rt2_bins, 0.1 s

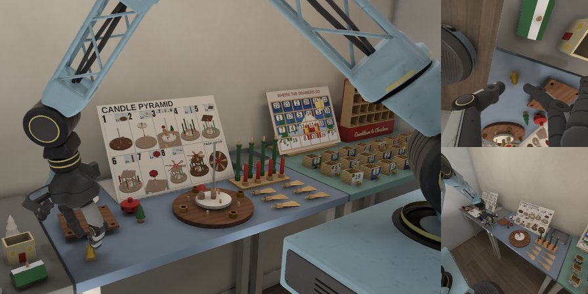R 621 386 72, 12 -18 -98, 96 29 6, 36, tips 0 -31 176, 30 125 157, 0 28 178, -30 125 157. Camera -199 604 534, 78 -54 -30, -56 -83 3

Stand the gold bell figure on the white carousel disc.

0 128 127 124 128 128 128 195 128 129 128 128 128 128 128 128 128 128 128 128
